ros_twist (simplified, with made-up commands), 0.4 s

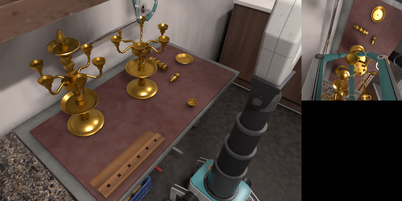R 601 34 337, 3 8 -100, -100 7 -2, 38, tips 0 -25 198, 21 13 199, -23 13 199. Base. Camera -116 705 791, 50 -51 -70, -71 -70 1

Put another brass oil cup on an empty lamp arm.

twist: {linear: {x: 0.000, y: 0.001, z: -0.018}, angular: {x: 0.00, y: 0.00, z: 0.00}}
gripper: {position: 0.023}
thumb: {thumb_x: 0.000, thumb_y: 0.000, thumb_z: 0.000}
index: {index_x: -0.005, index_y: 0.005, index_z: 0.000}
middle: {middle_x: 0.000, middle_y: 0.000, middle_z: 0.000}
cmd_vel: {linear: {x: 0.000, y: 0.000}, angular: {z: 0.000}}
